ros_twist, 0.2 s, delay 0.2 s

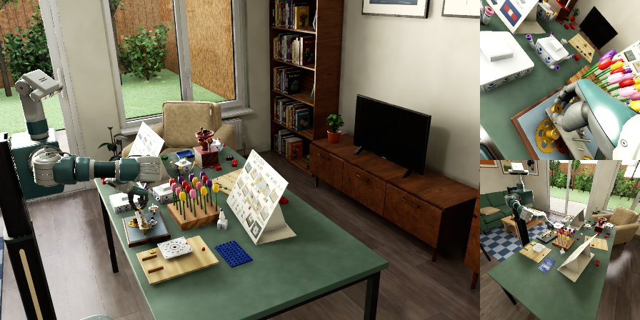R 393 85 842, -2 2 -100, 92 38 -2, 15, tips 14 33 123, 24 64 125, 6 62 124, -9 40 63, -21 39 57. Base. Camera 90 -1713 1787, 39 84 -38, 90 -43 -4

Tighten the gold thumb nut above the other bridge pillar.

twist: {linear: {x: 0.003, y: -0.003, z: -0.003}, angular: {x: -0.03, y: 0.01, z: -2.08}}
gripper: {position: 0.000}
thumb: {thumb_x: 0.000, thumb_y: 0.000, thumb_z: 0.000}
index: {index_x: 0.000, index_y: 0.000, index_z: 0.000}
middle: {middle_x: 0.000, middle_y: 0.000, middle_z: 0.000}
ring: {ring_x: 0.000, ring_y: 0.000, ring_z: -0.008}
little: {little_x: -0.003, little_y: -0.001, little_z: -0.008}
cmd_vel: {linear: {x: 0.000, y: 0.000}, angular: {z: 0.00}}
